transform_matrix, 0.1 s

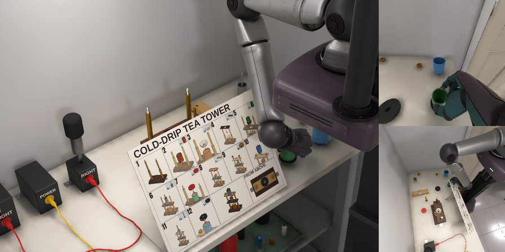R 278 -103 62, 48 -23 -85, -43 -90 0, 23, tips 15 20 124, 15 72 125, 6 44 68, -10 40 61, -21 40 55. Base. Camera -546 1045 1170, 60 -55 -59, -70 -71 -5
matrix: 0.767 -0.429 0.477 0.278 -0.361 -0.903 -0.231 -0.103 0.530 0.004 -0.848 0.062; gripper: 0.023; thumb: 0.015 0.020 0.124; index: 0.015 0.072 0.125; middle: 0.006 0.044 0.068; ring: -0.010 0.040 0.061; little: -0.021 0.040 0.055
base: 0.000 0.000 0.000

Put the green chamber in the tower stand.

gripper: 0.008; thumb: 0.016 0.038 0.121; index: 0.017 0.055 0.121; middle: 0.006 0.044 0.065; ring: -0.010 0.041 0.058; little: -0.021 0.040 0.053
